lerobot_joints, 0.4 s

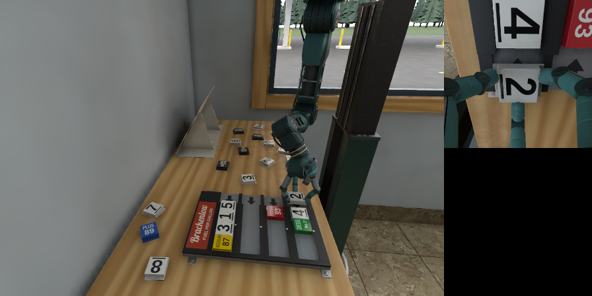R joints -66 -2 106 41 -97 102, 134 294 42, 0 1 -100, 87 -49 -1, 49, tips 0 -35 152, 31 18 152, -24 14 151. Torso joints 812. Base. Camera 300 976 573, 12 -88 -47, -99 -13 -1
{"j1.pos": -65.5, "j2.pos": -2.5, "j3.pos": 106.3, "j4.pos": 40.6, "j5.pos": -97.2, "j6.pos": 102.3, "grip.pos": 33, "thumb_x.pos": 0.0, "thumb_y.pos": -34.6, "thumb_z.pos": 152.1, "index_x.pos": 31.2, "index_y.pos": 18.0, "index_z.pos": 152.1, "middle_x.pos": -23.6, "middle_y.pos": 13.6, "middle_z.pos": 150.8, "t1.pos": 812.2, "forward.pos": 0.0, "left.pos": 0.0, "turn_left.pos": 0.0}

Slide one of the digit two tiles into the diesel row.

{"j1.pos": -66.1, "j2.pos": -2.7, "j3.pos": 104.2, "j4.pos": 40.4, "j5.pos": -95.1, "j6.pos": 101.1, "grip.pos": 23, "thumb_x.pos": 0.0, "thumb_y.pos": -22.1, "thumb_z.pos": 147.9, "index_x.pos": 17.1, "index_y.pos": 6.0, "index_z.pos": 147.0, "middle_x.pos": -16.5, "middle_y.pos": 8.6, "middle_z.pos": 148.2, "t1.pos": 812.2, "forward.pos": 0.0, "left.pos": 0.0, "turn_left.pos": 0.0}
